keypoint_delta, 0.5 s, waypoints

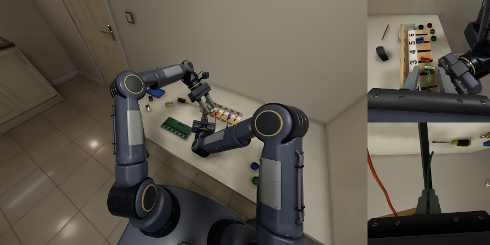R 116 553 492, 18 17 97, -98 0 18, 3. L 133 477 477, 56 62 -55, -70 0 -72, 38. Camera 733, 0 78 63, 100 0 0

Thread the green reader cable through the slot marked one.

R508512496496499501504499499 L494482506500501500500500500
